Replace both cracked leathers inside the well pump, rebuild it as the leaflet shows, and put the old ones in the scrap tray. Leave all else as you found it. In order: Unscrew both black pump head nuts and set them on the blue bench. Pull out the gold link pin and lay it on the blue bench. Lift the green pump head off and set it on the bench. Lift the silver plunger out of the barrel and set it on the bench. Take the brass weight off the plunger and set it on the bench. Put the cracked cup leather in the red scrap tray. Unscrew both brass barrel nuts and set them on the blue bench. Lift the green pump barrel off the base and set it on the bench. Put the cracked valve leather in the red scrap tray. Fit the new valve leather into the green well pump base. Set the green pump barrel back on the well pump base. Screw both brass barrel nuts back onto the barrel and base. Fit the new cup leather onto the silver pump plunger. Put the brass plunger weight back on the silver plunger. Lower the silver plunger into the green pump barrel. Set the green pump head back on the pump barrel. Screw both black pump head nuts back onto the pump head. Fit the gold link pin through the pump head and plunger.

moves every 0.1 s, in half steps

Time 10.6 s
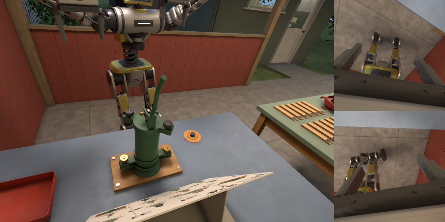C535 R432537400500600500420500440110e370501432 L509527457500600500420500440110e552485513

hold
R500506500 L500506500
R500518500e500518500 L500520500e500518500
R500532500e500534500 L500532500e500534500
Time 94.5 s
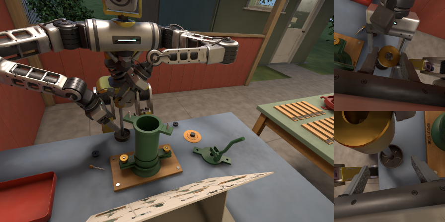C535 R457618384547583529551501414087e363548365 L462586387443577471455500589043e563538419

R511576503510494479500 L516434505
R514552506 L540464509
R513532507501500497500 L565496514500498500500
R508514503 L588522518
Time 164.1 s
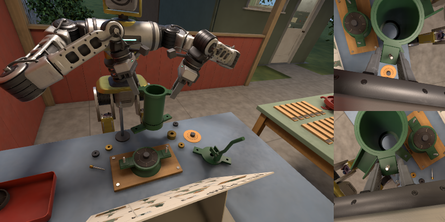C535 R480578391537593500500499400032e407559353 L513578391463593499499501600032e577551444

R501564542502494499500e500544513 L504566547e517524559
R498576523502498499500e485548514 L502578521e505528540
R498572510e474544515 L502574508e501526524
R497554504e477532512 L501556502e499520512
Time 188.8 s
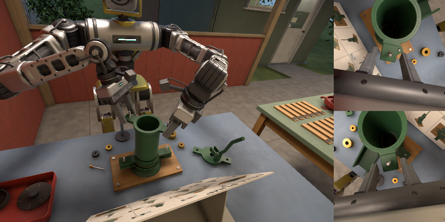C535 R477583357536593488469500405046e391559355 L511584346465593511531500595046e551547408

R471460508 L530450502501496502500
R460486514500496496500 L540466518500482504500
R452520516499490494494 L549496535501470506494
R440558519498486492500 L555528555501462506500
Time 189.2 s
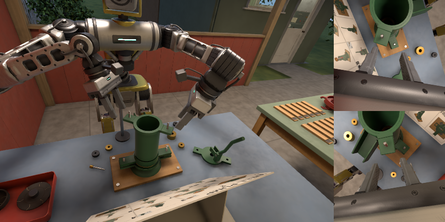C535 R468583360539591489474500403040e382559357 L520579351460592506516501599040e558546414

R435584522497484490500 L554550567502456508500e582538600
R438602523498480487500 L544564565498444510500
R444608522499476485500 L532570558497434511500
R451614518499474485500 L524582555495432512500
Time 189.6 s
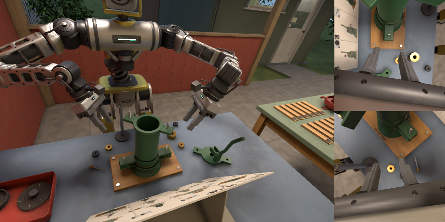C535 R455605365549587495489501401040e358564372 L529593365456589486473502596040e574555437

R457614517499476485500 L518592558495432512500
R469608514498480487500 L517600561495436512500
R479594511499486489500 L517602559495440512500
R494568505499492494500 L514592554496446509500
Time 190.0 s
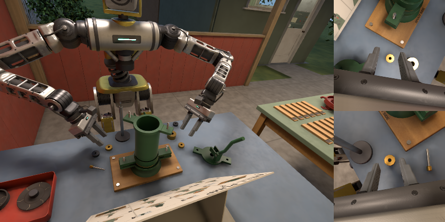C535 R449627367557582502503500400040e349564382 L532615377461584462432502573040e579561463

R505540502 L513578547496454506500
R507518501 L507562532496464506500
R503504501500500500500 L505550518498474505500
L497540504499486503500
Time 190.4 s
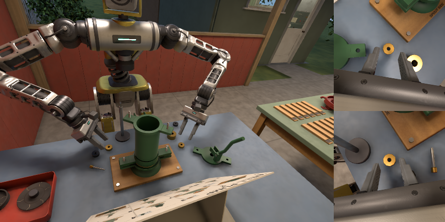C535 R450631368557582502503500400040e350567382 L534627383469582452417500555040e579562473

L495530496
L495518496
L499506498
hold
hold
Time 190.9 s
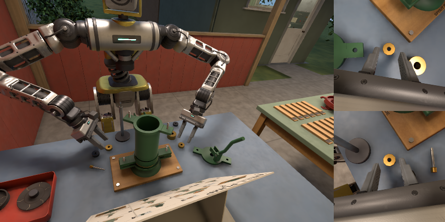C535 R450630368557582502503500400040e350567382 L533631383469582452416500554040e578564472

R504506500 L497504495
R510514502 L495512491e500504487
R516522501 L492522488
R518528500e518520491 L492526484
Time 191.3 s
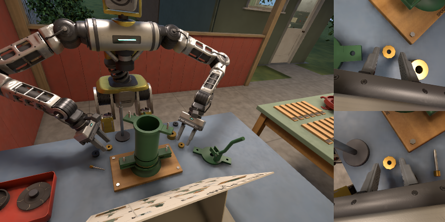C535 R452634368557582502503500400040e352570382 L532634381469582452416500555040e578566470

R516524501 L493526486
R511516499 L495518489
R505508502 L495508496
R503504501
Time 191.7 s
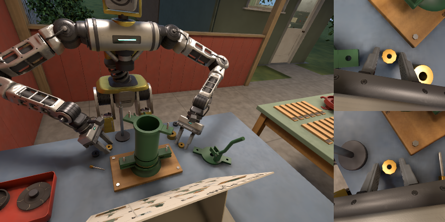C535 R454637368557582502503500400040e354573381 L531637379469582452416500555040e577569467

hold
R499500498500500500460 L500500500500500500460
hold
hold
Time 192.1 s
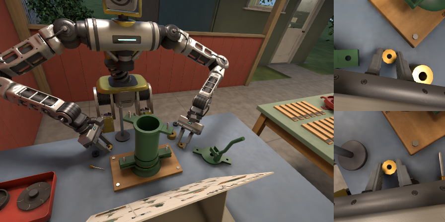C535 R454637368557582502503500400027e355573381 L531637379469582452416500555027e577569467

hold
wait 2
R500486500 L500486500
R502472499500498500500 L499470498500498500500
R504462495500490500500 L495452489500490500500
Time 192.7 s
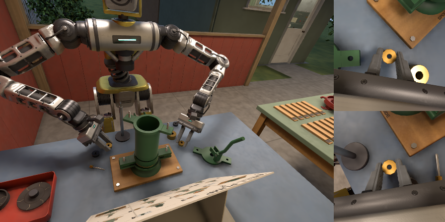C535 R454633368557582503505500400027e354572380 L530633378470582452415500553027e577568467

R512458492500478500500 L486442480500478500500
R519458484500458500500 L468432463500458500500e486528469
R526458476500438500500 L457426446500440500500e471552439
R530458471500428500500 L449432436500434500500e456560406
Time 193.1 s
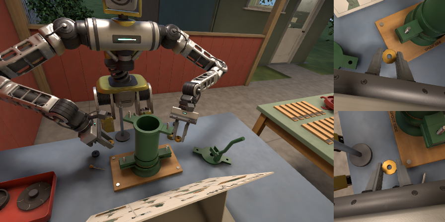C535 R459624363553582522539500408027e360570374 L523618370488582444403500522027e574572460

R532458470500424500500 L447444435498438501500e445552387
R529462469500422500500 L452466446498452501500
R528466468499422498500 L466490459500466500500
R532470461499424498500 L478512475500482500500
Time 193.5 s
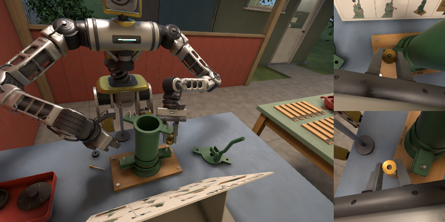C535 R465617357533582547583500444027e379571362 L514613359506582443400500490027e563581440

R535472455500424500500 L486522485
R537478450498424501500 L495518494
R534486451498428501500
R524496463498444501500
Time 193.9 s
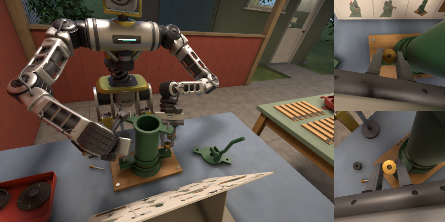C535 R473612347504581558600500494027e408566355 L513616358506582443401500490027e561583438

R515506477498460501500
R510518488498480501500
R508524498498494501500
R503518501
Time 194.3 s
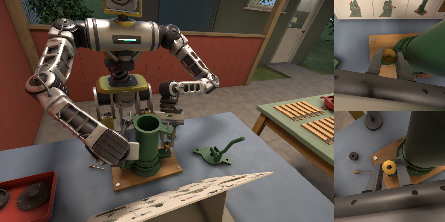C535 R475615345496582557600500507027e420564356 L513616358506582443401500490027e561583439

R500508500
hold
hold
hold
R501504502 L497504499
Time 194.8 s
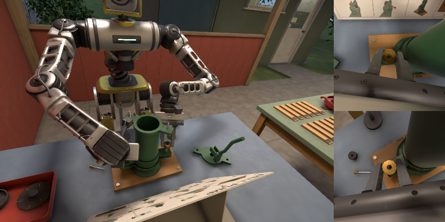C535 R475616345496582557600500507027e420564356 L513616358506582443401500490027e561583439

R499508503 L497510499
R499512503 L500512500
R500512500 L500510500
R500510500 L500512500
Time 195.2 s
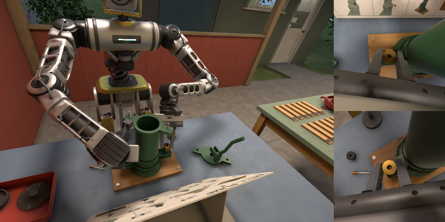C535 R475618345496582557600500507027e420565357 L513618357506582443401500490027e561584439

R500510500 L500512500
R500510500 L500510500
R500508500 L500506500
hold
hold
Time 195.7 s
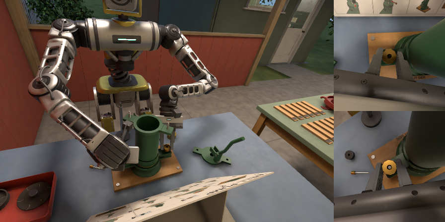C535 R475620345496582557600500507027e420566357 L513620358506582443401500490027e560585439

R502502499500528500500e464504496 L498500501500530500500
R502500499500560500500 L496500502500560500500
R504500498500582500500 L495500503500580500500e548444525
R503500496500590500500 L495502503502590499500e552416505
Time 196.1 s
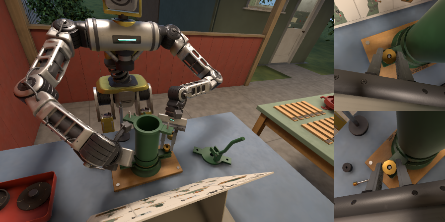C535 R475620345517582555596500471027e408568357 L513620358485582445404500527027e567578443

R503500496500588500500 L496502505500588500500e542404485
R503500496500582500500 L497502504500580500500e523420475
R501500497500576500500 L500502504502574499500
R500500496500578500500 L500500504501574497500
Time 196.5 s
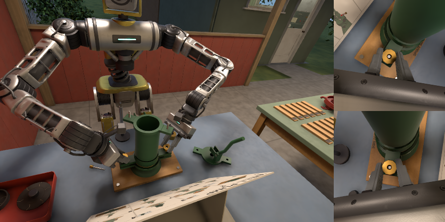C535 R476620344545582535561500421027e388572360 L512620358455582463436500577027e573563439

R500500496500582500500 L500500504501580497500
R498500496500584500500 L502502504501584497500
R498502496500586500500e458518528 L502502504499586498500
R499502498500588500500e480552540 L502502504499588498500
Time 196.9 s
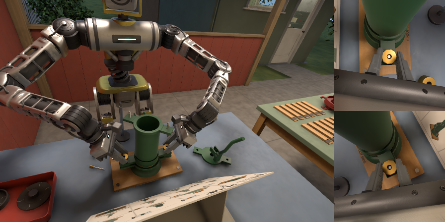C535 R476620344557582503505500400027e377574365 L511620359442582495492500600027e566564429

R499502498500592500500e507584553 L504502503499592498500
R496502497501598502500e531588552 L504502503499598498500
R496502497502598499500 L505502502499596498500
R497500499502578499500 L504500500499576498500
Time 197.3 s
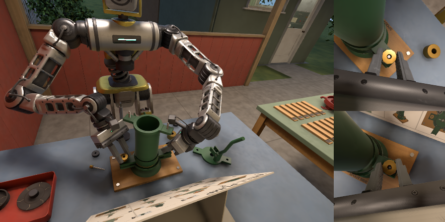C535 R476620343546582465439500420027e382590375 L512620360453581534558500581027e550562411

R497500499502552499500 L504500500499550498500
R498500501502526499500 L504500498499524498500
hold
hold
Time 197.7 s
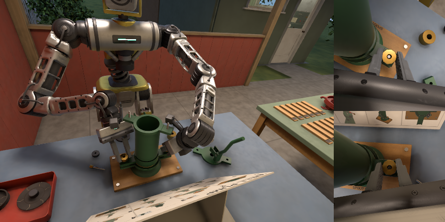C535 R476620342536582455422500437027e387594377 L512620360462581544576500565027e543561406

L500500500500500500500
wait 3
R499500503500500500511 L500500500500500500511
hold
hold
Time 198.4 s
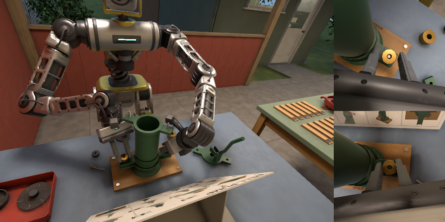C535 R476620342536582455422500437027e387594377 L512620360462581544576500565038e543561406

hold
hold
hold
R499500498500496500500 L500500500500494500500
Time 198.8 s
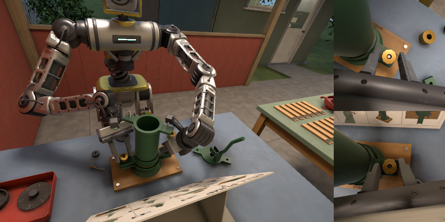C535 R476620343536582455422500437038e387594377 L512620360462581544575500566038e543561406

R502500499500458500500 L499502498499458498500
R504502503500414500500 L500502496499416498500
R502500504500396500500e442434466 L502500495500398500500e596516588
R503498505502398499500e462416452 L500498496498400501500
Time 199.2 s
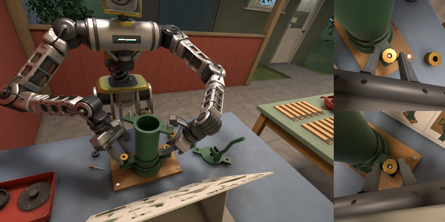C535 R476620343554582483471499404038e378586373 L512620359445582515527500596038e557564418

R499496503502404499500e486412446 L500500496498404501500
R498496501501410497500 L500500496499408503500
R498498501501412497500 L500500496501410502500
R500500504500414500500 L501498497501414502500
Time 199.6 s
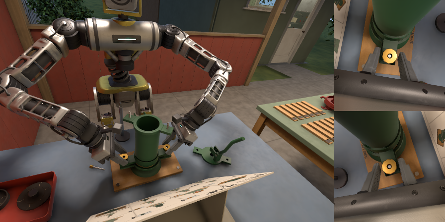C535 R476620344554582521536500407038e380574364 L512620358448582477461501592038e569565434

R499498503500418500500 L501498497501418502500
R499500503500420500500 L500500500501420502500e511516535
R499500503499416498500 L499502498501418502500e491554531
R497500504499414498500 L503502496500414500500e471584526
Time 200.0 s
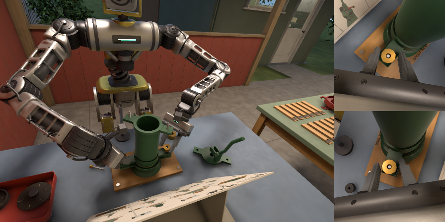C535 R476620345532582548583500444038e395572359 L512620358469582452416500554038e572569443

R496500502498412501500 L504500495500412500500e451596514
R496502500498410501500 L507500496500408500500
R497500499500412500462 L508500498500410500462
R497500499500444500500 L504498500499442498500
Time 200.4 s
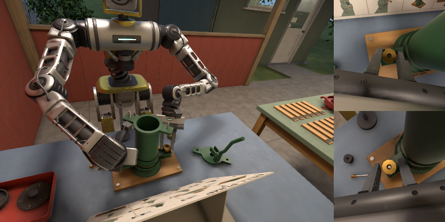C535 R475620345498581558600500504028e418567357 L513620358503582443400500494027e561585442

L502500499499478498500
R500500500497498499500
R500500500497504499500 L499500498500504500500
R501500502500528500500 L499500498500530500500
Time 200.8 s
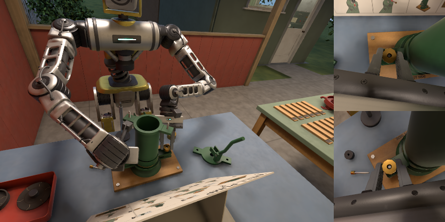C535 R475620345498582557600500504027e420566357 L513620358504582443400500493027e559587441

R503500501500558500500e430516495 L497500499500558500500
R504502500500584500500 L496502500500584500500
R504502498502596499500 L494502501500598500500e552424505
R504500498502594499500 L496502500500594500500e544414484
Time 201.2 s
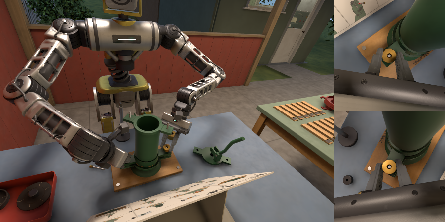C535 R476620344532582547583500445027e401571358 L512620358469582452415500553027e569576445

R504500498502584499500 L496500502500582500500e522434473
R504500498502580499500 L498502501500578500500
R503502496500584500500e426502522 L498502501499582498500
R501502497500588500500 L498502501499588498500
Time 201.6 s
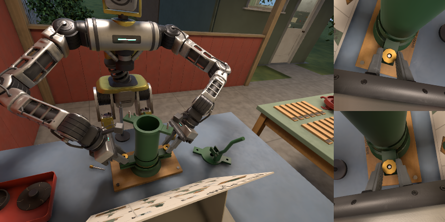C535 R476620344553582520535500406027e383573362 L512620359447582478461500592027e570567438

R501502497502590499500e453520531 L499502503500592500500
R501502497502590499500e475554544 L499502503499594498500
R501502497502592499500e502584557 L499502503499594498500
R500502496502598499500e525586554 L501502502499598498500
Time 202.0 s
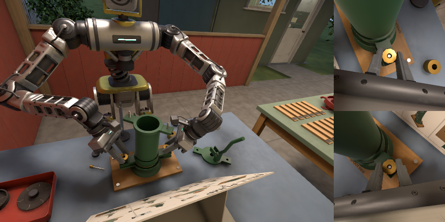C535 R476620343554582481468499405027e377583371 L512620359445582517529500596027e560566422

R498502496502602499500 L502502504499600498500
R498502496502584499500 L501502502500584500500
R499502498502558499511 L503500501500558500511
R500500500500532500500 L500500500497532499500
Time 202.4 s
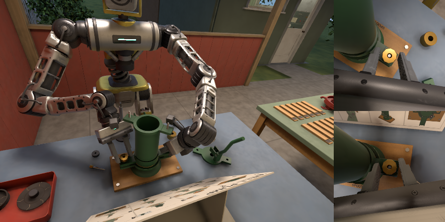C535 R476620343537582456424500435038e386594377 L512620359461582542574500567038e544563407

hold
R500502500500502500500 L501502502
R500502500502498499500 L501502502502496499500
R500502500502462499500 L500502500502462499500
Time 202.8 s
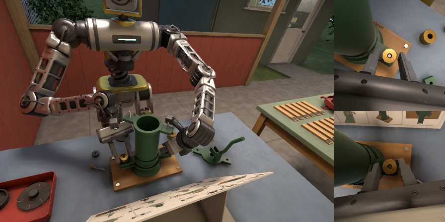C535 R476620343538582457425501434038e387595378 L512620360461582542573500568038e543563407

R501502502501416502500 L498502496500418500500e582516564
R501500502498396501500 L501500497500396500500
R503498505499396498500e462426456 L499498498501396502500
R500498504501400497500e484412443 L498498496499400503500
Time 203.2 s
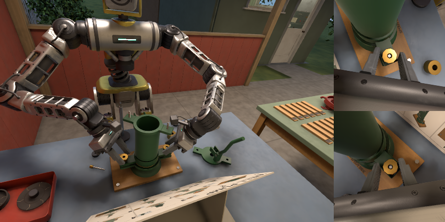C535 R476621344556582488479500402038e377583371 L512620359444582511518500598038e560567423

R498498501502406499500 L500500496498404501500
R497498499500408500500e537466463 L503500496500408500500
R500498504500410500500 L501498497501412502500
R499498503500414500500 L501500497501416502500
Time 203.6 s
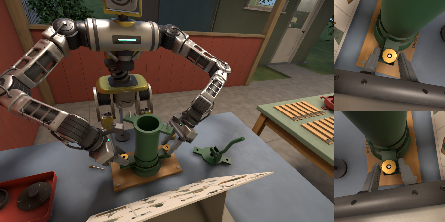C535 R476620344549582530551500414038e383574362 L512620358453582469446501584038e570567438

R497500504500416500500 L499500498501418502500e506526538
R497500504499414498500 L499500498501414502500e483564533
R497500504499412498500 L503500496500410500500e459592525
R496500502498408501500 L507500496498408501500e441596512
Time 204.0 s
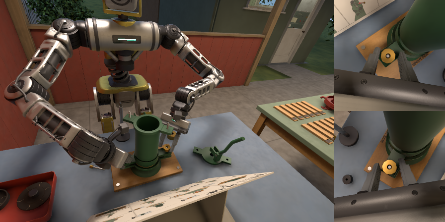C535 R475620345522582553592500462038e402571358 L512620358480582447407500536038e567578445

R496502500498406501500 L507502496500404500500e435582491
R497500499500420500462 L506500499500416500462
R497500499500456500500 L504498498499452498500
hold
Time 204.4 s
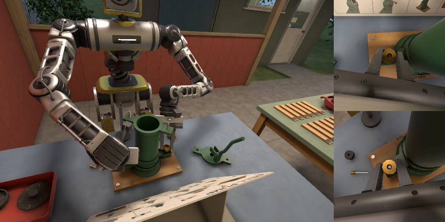C535 R475620345496581558600500507027e421566357 L513620358506582443401500489027e556591442

hold
R500500500498512501500 L500500500500512500500
R502500499500538500500 L497502499500538500500
R503500501500566500500 L497502499500566500500
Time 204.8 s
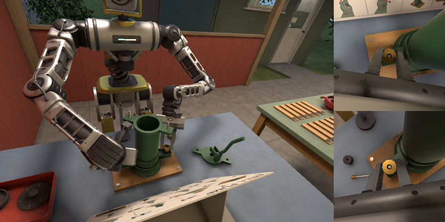C535 R475620345507582557599500488027e416567357 L513620358495582443400500508027e559589444

R504502498500588500500 L496502500502588499500e556440517
R504502498500596500500 L495502503502598499500e558414495
R504502498500592500500 L495502503500592500500e544416480
R504502498502584499500e410512521 L496502502500584500500e520442469
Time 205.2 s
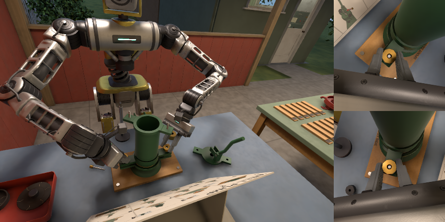C535 R476620344541582540570500429027e394573359 L512620358460582458428500569027e570573444

R503502496500584500500 L499502503500582500500
R503502496500586500500 L499502503500586500500
R501502497502588499500 L499502503501588497500
R501502497502590499500e461534538 L499502503499592498500
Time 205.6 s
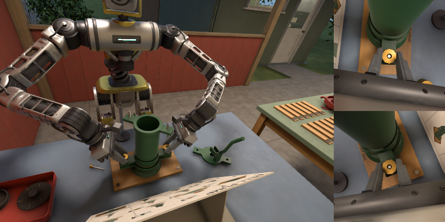C535 R476620344557582507513499401027e378574364 L512620359443582491483500599027e567570434

R501502497502592499500e487572554 L499502503499594498500
R501502497502596499500e515590560 L502502504499596498500
R498502496502600499500 L502502504499600498500
R498502496502596499500e550562537 L504502503499596498500
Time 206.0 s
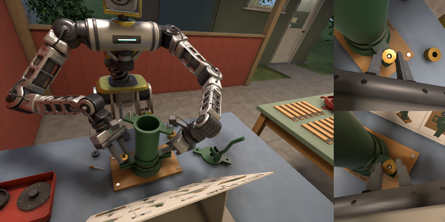C535 R476620343548582468445499417027e380589375 L512620360451582531553500585027e554567416

R497502499502574499500 L503502501499574498500
R497502499502548499500 L503502501499548498500
R500502500502524499500 L502502499499522498500
hold
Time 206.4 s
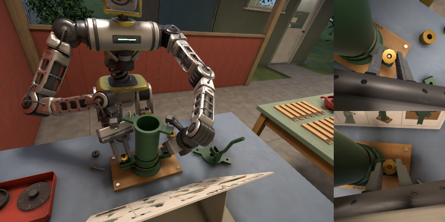C535 R476620343536581455422500437027e388596379 L512620360462582543575500566027e542564407

hold
hold
hold
L500500500500500500500
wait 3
R500502500503500501511 L500500500500500500511
hold
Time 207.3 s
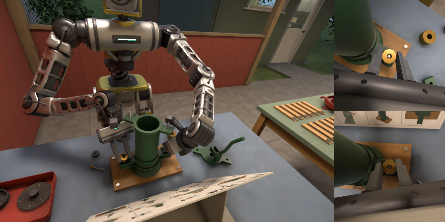C535 R476620343536582455422500437037e388596379 L512620360462582544575500566038e542564407

R500500500500500500500
hold
R500500500500492500500 L500500500500492500500
R502500499500452500500 L499502498499454498500
